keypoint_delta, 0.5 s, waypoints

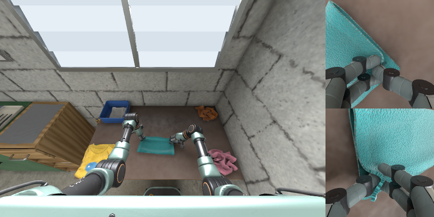R 70 795 333, -56 83 3, -83 -56 6, 0, tips 0 -7 146, 12 6 148, -12 2 147. L -162 794 365, 14 98 -10, -56 16 81, 0, tips 0 -1 140, 12 -7 146, -12 0 143. Base. Head 0 50. Camera 826, 0 77 64, 100 0 0

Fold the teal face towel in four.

R505499500500500501500500501t500505494i500497495m500501496 L500500501498500505503499497t500507501i500501497m500494500 B500500500 E500500
